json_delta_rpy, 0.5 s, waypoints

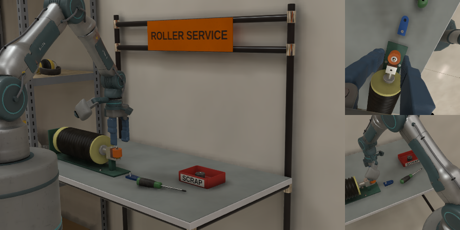R 616 -24 141, -2 1 -100, -93 36 2, 44. Base. Camera -959 -972 573, 90 40 -18, 40 -92 -2

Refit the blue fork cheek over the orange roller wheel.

{"arm": {"position": {"x": -13.6, "y": -41.0, "z": -17.0}, "rotation": {"roll": 1.1, "pitch": 4.0, "yaw": 0.0}}, "base": {"forward": 0.2, "left": 0.0, "turn_left": 0.0}}
